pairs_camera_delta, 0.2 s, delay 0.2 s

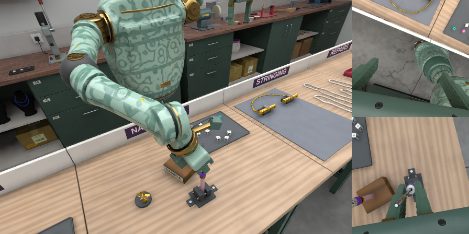R 73 134 519, 42 59 69, 51 48 -72, 16. L 288 -445 868, 7 81 59, -77 41 -48, 110. Base. Camera 564, -7 -81 -59

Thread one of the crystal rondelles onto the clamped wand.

R: position x=+1 y=+9 z=+6 rotation rx=-0.1 ry=+0.0 rz=+0.1 grip=+13 | L: position x=+0 y=+0 z=+0 | base forward=+0 left=+0 turn_left=+0.0
